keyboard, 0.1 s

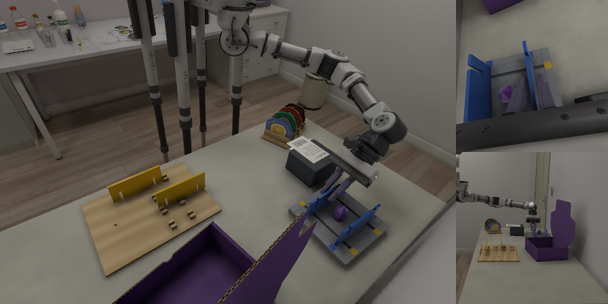R 285 518 431, -59 71 -38, -55 -1 83, 17. Base. Camera 587, 2 66 75, 100 -3 0

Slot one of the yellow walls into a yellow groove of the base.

> a1 r8 w1 z15
